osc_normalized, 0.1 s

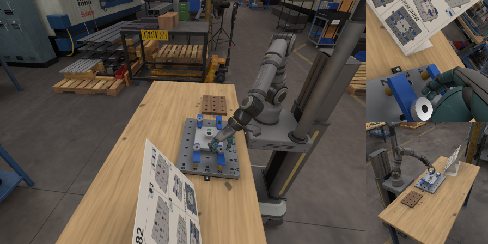R 332 348 82, 0 0 -100, 93 38 0, 47, tips 12 9 104, 19 68 106, 5 68 105. Base. Camera 417 882 633, 10 -78 -61, -99 -12 -1

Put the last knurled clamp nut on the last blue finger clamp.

[0.000, 0.000, 0.045, 0.000, 0.000, 0.000, -0.14, 0.000, 0.000, 0.000, 0.008, 0.001, -0.001, 0.000, 0.000, 0.000, 0.000, 0.000, 0.000]
